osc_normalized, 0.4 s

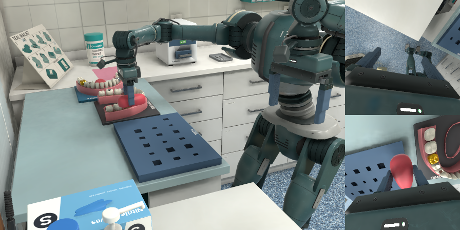R 509 -283 113, 0 0 -100, -20 -98 0, 52. L 391 329 251, 0 0 -100, 0 -100 0, 110. Base. Camera 953 765 530, -47 -79 -40, -85 52 -3

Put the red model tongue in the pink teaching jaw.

[-0.024, -0.541, 0.027, 0.000, 0.000, 0.000, 0.23, 0.000, 0.000, 0.000, 0.000, 0.000, 0.000, -1.00, 0.000, 0.000, 0.000]
